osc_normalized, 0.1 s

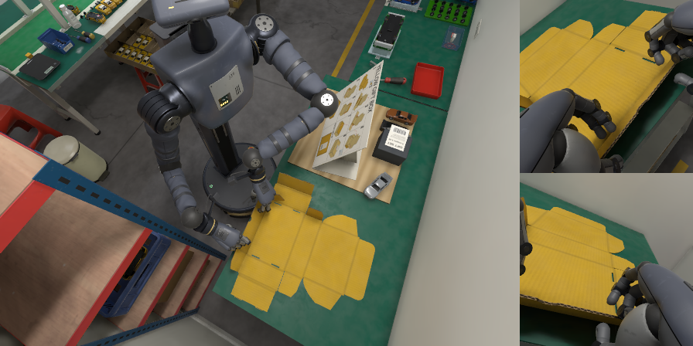R 447 -298 855, 23 30 -92, 96 10 27, 13, tips 17 27 106, 17 67 108, 6 43 75, -10 40 66, -21 39 60. L 400 -172 866, -13 -24 -96, -99 11 11, 27, tips 15 -26 124, 24 -68 125, 6 -68 125, -10 -40 66, -22 -39 59. Base. Camera 648 -331 1815, -32 26 -91, 72 70 -6

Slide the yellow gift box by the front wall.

[0.004, 0.003, -0.006, 0.000, 0.000, 0.000, 0.72, 0.000, 0.000, 0.000, 0.000, 0.000, 0.000, 0.000, 0.000, 0.000, 0.000, 0.000, 0.000, 0.000, 0.000, 0.000, 0.001, -0.001, -0.009, 0.000, 0.000, 0.000, 0.42, 0.000, 0.000, 0.000, 0.000, 0.000, 0.000, 0.000, 0.000, 0.000, 0.000, 0.000, 0.000, 0.000, 0.000, 0.000, 0.000, 0.000, 0.000]
